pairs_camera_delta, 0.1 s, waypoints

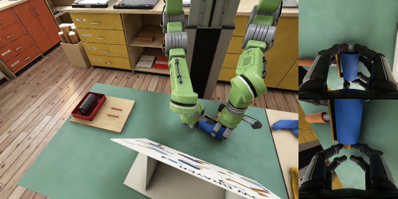R 208 84 684, 41 31 86, -51 85 -6, 22, tips 18 -19 147, 18 19 147, -18 12 144, -18 -12 144. L 305 131 622, 8 68 73, -70 56 -45, 15, tips 18 22 146, 18 -9 146, -18 -39 146, -18 36 146. Base. Camera 603, -8 -68 -73

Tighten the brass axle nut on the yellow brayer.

R: position x=+3 y=-2 z=+2 rotation rx=-22.2 ry=-14.6 rz=+15.9 grip=+5 thumb thumb_x=+0 thumb_y=-3 thumb_z=+0 index index_x=+0 index_y=+2 index_z=+0 middle middle_x=+0 middle_y=+8 middle_z=+2 ring ring_x=+0 ring_y=-8 ring_z=+2 | L: position x=+0 y=+1 z=+1 rotation rx=+0.1 ry=-0.2 rz=-0.3 grip=-14 thumb thumb_x=+1 thumb_y=-13 thumb_z=-5 index index_x=-1 index_y=+19 index_z=-10 middle middle_x=-1 middle_y=+19 middle_z=-3 ring ring_x=-1 ring_y=-21 ring_z=-4 | base forward=-1 left=+0 turn_left=+0.0
